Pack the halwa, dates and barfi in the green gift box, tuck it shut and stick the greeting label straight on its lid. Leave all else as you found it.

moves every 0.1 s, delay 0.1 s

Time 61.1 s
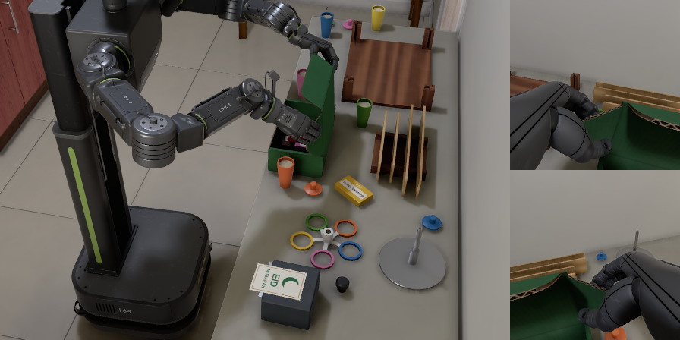C542 R540765581550571550571500430025t512521604i517558606m504558605r490559602l477560591e450725521 L554765643523570433405500468025t512479604i518442605m503442605r490441602l477439592e486760727

R491500515 L486500490
R494500516m500501500r500501500 L487500489r500499500
R496500514r500499500 L489499490r500501500
R497499511t500498500i500502500m500502500r500501500l500502500 L492499492t500503500i500497500m500497500r500499500l500498500
R497499504500498500500t500495500i500506500m500505500r500504500l500504500 L496499497500502500500t500505500i500495500m500495500r500496500l500495500
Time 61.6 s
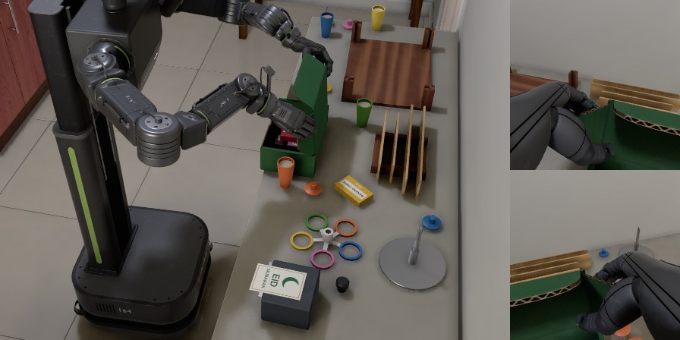C542 R537765586550571550571500429034t512516604i517562606m504563605r489564602l477565591e452725522 L550765639523570433405500468034t512484604i518437605m503437605r490436602l477435592e487762725

R497498497500496500500l500505500 L500499504500504500500
R498498488500493500500l500504500e485496490 L504498512500507500500
R498497481500490500500l500502500 L507497518500510500500t501502500i500498500m500498500r500498500l500498500
R500497475499487501500t500496500i500504500m500504500r500504500l500502500 L510497522501513500500t501504500i500496500m500496500r500496500l500496500
R501497473497484502500 L513496523503516500500
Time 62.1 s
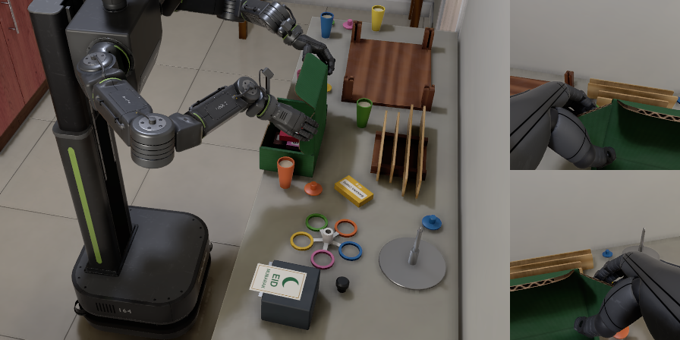C542 R537764584546571554576500435044t512511604i517568606m503568605r489568602l477571591e449725520 L550764642517571431403500476045t512489604i518432605m503431605r490431602l477429592e485761728

R505495473495482503500 L517495523506518500500
R508494474493481503500l500501500 L519493521508519500500
R510493475491481504500l500501500 L520493518510519500500
R512493476490480504500 L521492516511520499500
R515492478490479503500 L523493513510521498500
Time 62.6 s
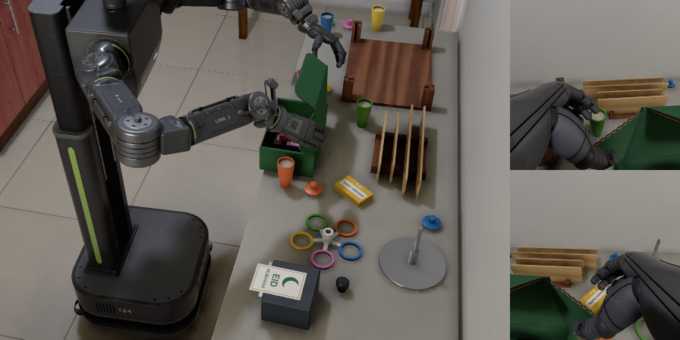C542 R539763573528577557590500456051t512508604i517571606m503571605r489571602l477573591e443721517 L557763650500577436400500500051t513492604i518429605m503429605r490428602l477426592e485754733

R518493482491478502500 L524494509509521498500
R523494488493478500500 L526495501506522497500
R527497495495478498500e527504515 L526497492504522496500
R527499504497479497500 L522500483502521496500
R525501512498481496500t501501500 L517502478501518496500
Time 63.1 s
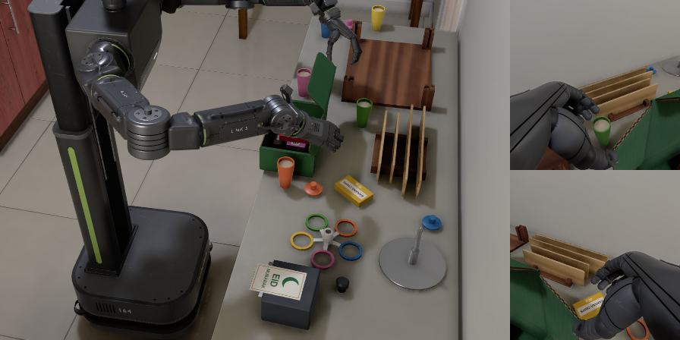C542 R547762567510584554599498485052t512507604i517571606m503571605r489571602l477573591e448719520 L567762651485583447405502530051t513493604i518429605m503428605r490428602l477426592e492749725

R518502515499486497500 L510502478500514496500
R512502515499490498500 L504502482500510497500
L501501489
hold
R500499503500499499500
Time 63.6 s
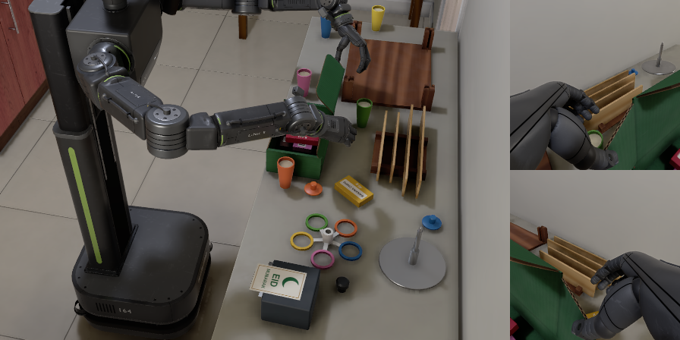C542 R554763572503584554600496501051t513507604i517571606m503571605r489571602l477573591e457723526 L571763644479584450411505545052t513493604i518429605m503428605r490428602l477426592e497748714

hold
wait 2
R496499500500501500500t499500500 L497499501500499500500t499499501
R493499499500503500500 L494499502500498500500
R488499498500505500500 L490498503500496500500e497499511
R484498498500507501500 L487498504500494501500t500499500
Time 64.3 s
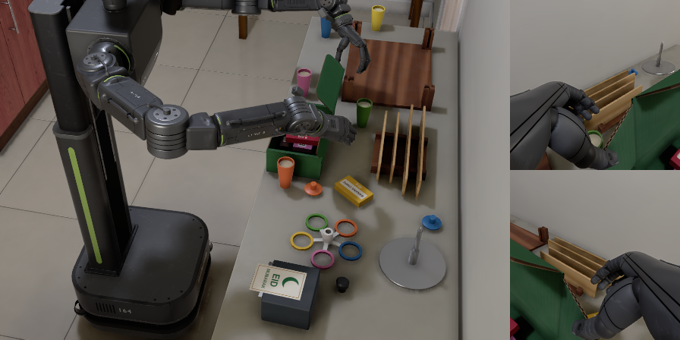C542 R553763572504584554600495501052t513507604i517571606m503571605r489571602l477573591e456723525 L570763644480584450411505545051t512493605i518429605m503428605r490428602l477426592e497748715

R480498497500509501500 L484498505500492501500
R478498496501510501500 L483498507500491501500
R477498494501510501500 L483498510500491502500
R477498493501510502500 L484497513500491502500
R478497491501510503500e483491492 L485497516501491503500
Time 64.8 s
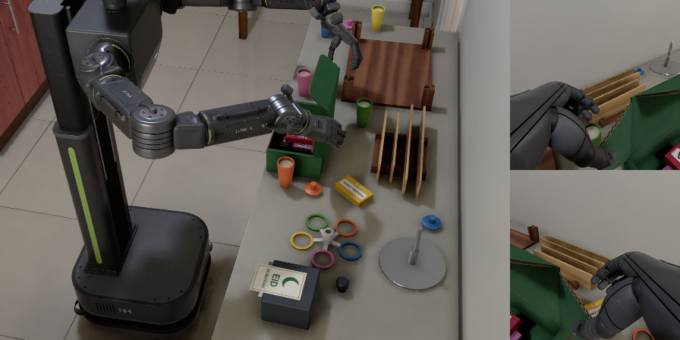C542 R546762570509584553599496489052t512507604i517571606m503571605r489571602l477573591e449719521 L565762646484584448407504535050t512492605i518429605m503428605r490428602l477426592e493748722

R480497490501509503500e484492493 L487497518501492503500t500501500
R484498491500507502500 L490498516500493502500
R488498493500505502500 L493498512500495502500
R492499496 L496499507
hold
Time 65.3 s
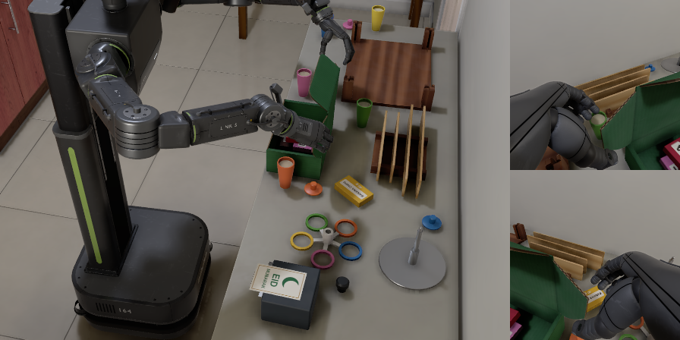C542 R540762567513584553597499477052t512507604i517571606m503571605r489571602l477573591e442716518 L561761652487584447403501525051t512493605i518429605m503428605r490428602l477426592e490748729

hold
hold
hold
R499499501500501499500t500506500i500496500m500494500r501494500l500493500 L499499500500499500500t500496500i500506500m500506500r500506500l500506500
R500500502501502499500t500511500i500490500m500489500r501489500l500488500 L499500499499498500500t500491500i500512500m500511500r500511500l500511500
R501501503502505499500t500512500i500489500m500489500r500489500l500493500 L499501498498495500500t500490500i500511500m500512500r500511500l500511500
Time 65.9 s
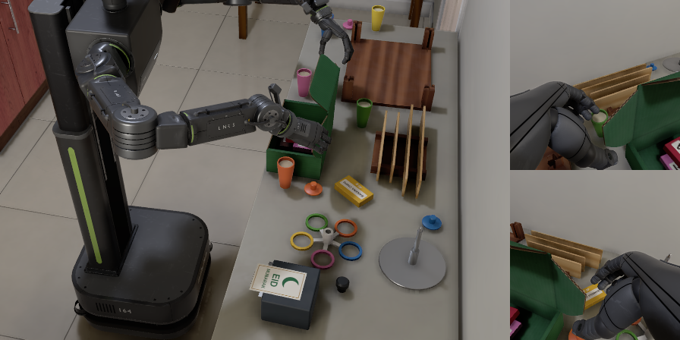C542 R539762566513584553597500476049t512508604i517571606m503570605r489570602l477571592e442716517 L560761653487584447403500524049t512492605i518430605m503430605r490430602l477428592e489748730

R502502504503507499500t501502500i500499500m500499500r500495500l500497500 L499501496497493500500t500491500i500505500m500505500r500505500l500504500
R502502506503509499500t501507499i500497499m500498499r500497500l500497500 L499502495496491500500t500496500i500503500m500503500r500503500l500503500
R503502506504510498500t500502500i500497500m500498500l500497500 L499502494496490500500t500499499i500501500
R503502507504511498500t500503499i500495499 L500503494495489500500t501494498i499505499m501503499
R503502507505511498500t499500500i500498500 L500503493495489500500t500499500i500501500m500501500
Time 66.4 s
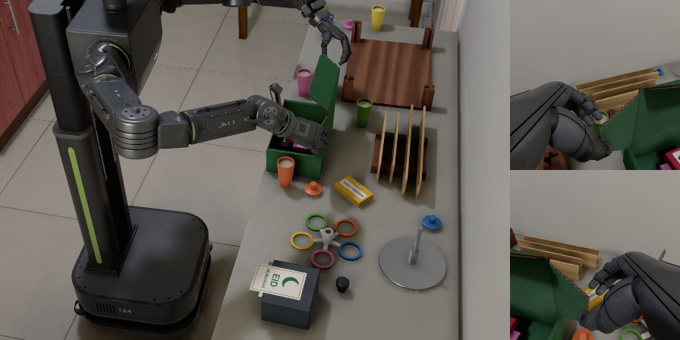C542 R540762568519582554594500467028t513520604i517561605m503561605r490560602l477561592e442716518 L561762651492582443401500514028t512481605i518441605m503441605r490440602l477439592e489750730

R503502507505511498500t500503500i500498500 L500503493495488500500
R503502507505511498500t501508498i500496499m500498499 L500502493495489500500
R503503506504511498500t500499500i501500500m500499500e507502503 L500502493495489500500i500499500
R503502506504510498500i500501500 L499502494496490500500
R502501505503508498500 L499502495497492500500
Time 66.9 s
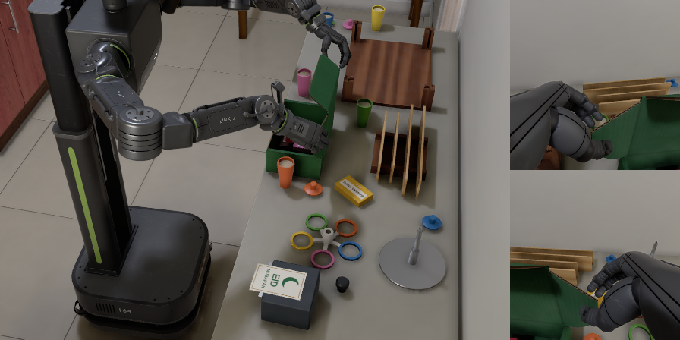C542 R542763570530578556588500453020t513525603i518556605m504558605r490559602l477561592e444718518 L562763648501578437400501499026t513480605i518442605m503442605r490441602l477439592e488752730

R501501504502506498500t500498501 L499501496498494500500
hold
hold
hold
Rt500503500i500498500m500497500r500497500l500497500 Lt500496500i500502500m500503500r500502500l500502500
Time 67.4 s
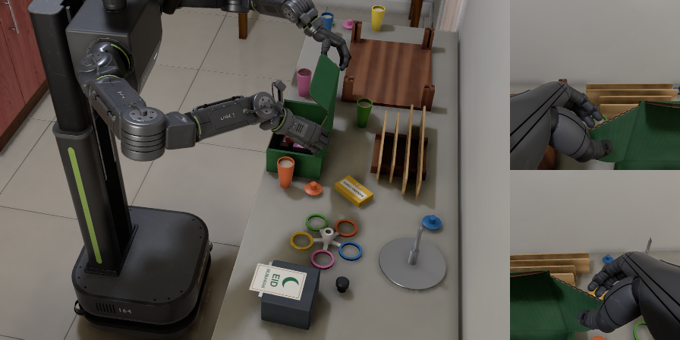C542 R543764571536575555584500446026t513520605i517558605m504558605r490559602l477561592e445718519 L562764646506576435400500491026t513481605i518442605m503442605r490441602l477439592e488753729

Rt500506500i500496500m500495500r500495500l500495500 Lt500494500i500504500m500505500r500505500l500505500
Rm500495500r500495500l500495500 Lt500494500i500504500m500505500
Rt500505500i500496500m500495500r500494500l500495500 Lt500494500i500504500m500505500r500505500l500505500
Rt500505500i500496500m500495500r500495500l500495500 Lt500495500i500504500m500505500r500505500l500505500
Rt500505500i500496500m500495500r500494500l500495500 Lt500495500i500504500m500505500r500505500l500505500
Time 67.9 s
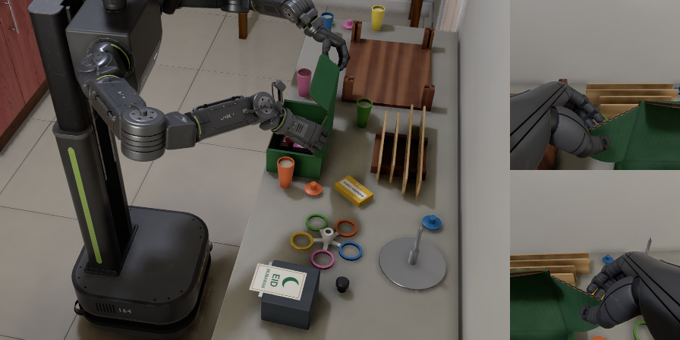C542 R543764571536575555584500446015t513526605i517554605m504553605r490553602l477555592e445719519 L562764646506576435400500491015t513474605i518446605m503447605r490446602l477444592e488754729

Rt500505500i500496500m500494500r500494500l500495500 Lt500495500i500505500m500505500r500505500l500505500
Rt500505500i500496500m500494500r500494500l500495500 Lt500494500i500505500m500505500r500505500l500505500
Rt500505500i500496501m500494500r500494500l500495500 Lt500494500i500505500m500505500r500505500l500505500
Ri500496500l500495500 Lt500499500i500505500m500505500r500505500l500505500
Rt500501499i500494500m500500499r500499499 Lt500500499i500505500m501501499r500504500l500504500
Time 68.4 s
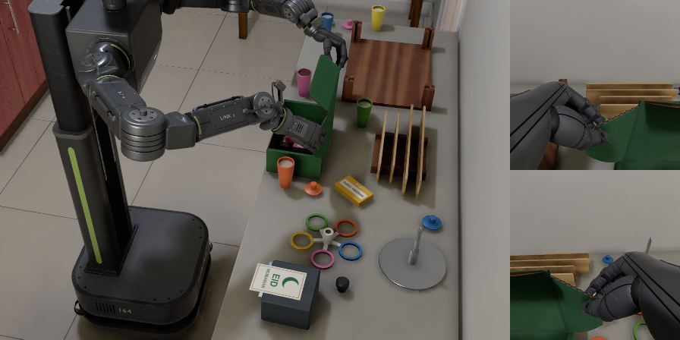C542 R543764571536575555584500446002t513532605i517548606m503545606r490545603l477547592e445719519 L562764647506576435400500491001t513467605i518453605m503454606r489454602l477452592e488754729

Rt500507498i500497499m500498499r500498499l500495500 Lt500492497i500502499m501502498r500505500l500505500
Rt501513496i500496498m500496498 Lt501484495i499503498
Rt501518493i500493496m500494497 Lt501479493i499505497m500504498r500502499
Rr500497499 Lr501504498
R498499502500501500500 L497499501500499500500t501482493m500505498r501505498
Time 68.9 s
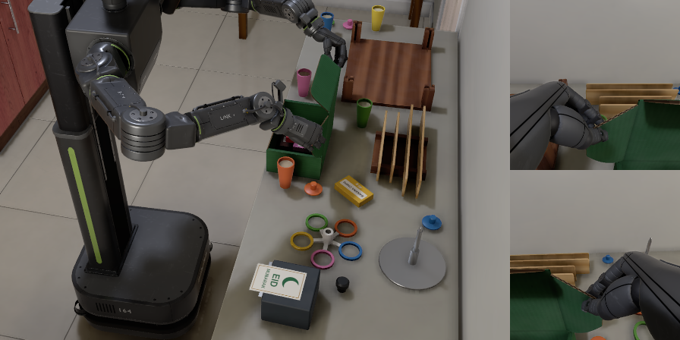C542 R543764571536575555584500446000t513533605i518544606m503544606r489543603l477541592e445719519 L562764646506576435400500491000t513466605i517455605m503455605r489456603l477459592e488754729

R496499503499503500500r501497499 L495499500500497499500t501483493i500507497r501505498
R492499506498506500500 L490500499501494499500
R489499509497509499500 L486500498501491498500r501505498e499500502
R487499512497512498500 L483499496502489497500e500502499
R487499515496513497500 L481499493503487496500e501504496
